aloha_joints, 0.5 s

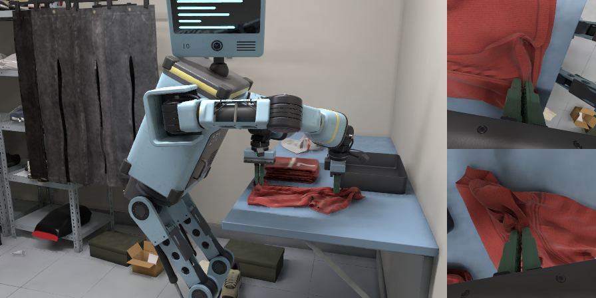R joints 122 10 -113 79 105 -61 63, 543 4 866, 1 17 -98, 2 -98 -17, 4. L joints 102 14 -94 132 74 -93 29, 264 15 864, 1 -1 -100, -100 -1 -1, 4. Torso joints 412. Base. Camera 567 -1427 1361, -29 93 -25, 96 29 0
[1.774, 0.237, -1.645, 2.300, 1.287, -1.632, 0.498, 0.04, 2.138, 0.178, -1.970, 1.375, 1.839, -1.065, 1.092, 0.04, 0.412, 0.000, 0.000, 0.000]

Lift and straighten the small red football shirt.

[1.772, 0.232, -1.650, 2.297, 1.281, -1.633, 0.502, 0.17, 2.136, 0.176, -1.976, 1.377, 1.828, -1.063, 1.100, 0.18, 0.412, 0.000, 0.000, 0.000]
